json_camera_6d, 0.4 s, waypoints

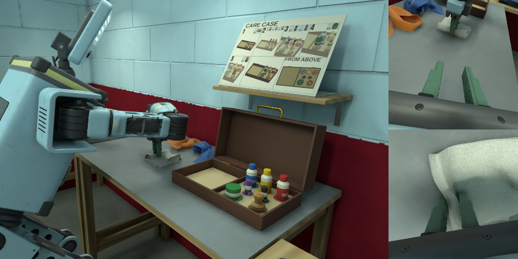R -178 119 1347, 1 98 21, 66 15 -73, 19. L -421 -22 1481, 75 51 -41, -58 21 -79, 31. Base. Camera 477, 3 -97 -25
{"right": {"position": [-0.178, 0.119, 1.347], "rotation": [0.747, -0.148, 0.648, 0.664, 0.145, -0.733], "gripper": 0.019}, "left": {"position": [-0.421, -0.022, 1.481], "rotation": [0.320, -0.832, -0.453, -0.578, 0.207, -0.789], "gripper": 0.031}, "base": [0.000, 0.000, 0.000]}

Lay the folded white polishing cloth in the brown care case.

{"right": {"position": [-0.174, 0.120, 1.343], "rotation": [0.747, -0.147, 0.648, 0.664, 0.145, -0.733], "gripper": 0.009}, "left": {"position": [-0.421, -0.022, 1.481], "rotation": [0.321, -0.832, -0.453, -0.578, 0.207, -0.789], "gripper": 0.031}, "base": [0.000, 0.000, 0.000]}
